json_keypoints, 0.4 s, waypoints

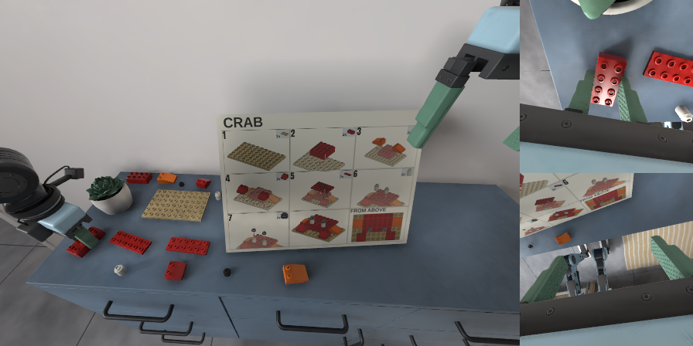R 458 -242 307, 0 0 -100, 0 -100 0, 110. L 446 418 19, 1 0 -100, -25 -97 0, 31. Base. Camera 243 4 436, 73 4 -68, 5 -100 0
{"right": {"points": [458.0, -242.4, 426.7, 458.1, -177.3, 306.7, 458.1, -307.3, 306.6]}, "left": {"points": [444.8, 418.3, 139.5, 439.6, 393.7, 19.4, 452.5, 442.9, 19.5]}, "base": [0.0, 0.0, 0.000]}

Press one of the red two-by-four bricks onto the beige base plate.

{"left": {"points": [445.3, 417.4, 157.9, 441.3, 399.5, 37.8, 452.0, 435.2, 37.9]}, "base": [-0.2, -0.3, 0.000]}
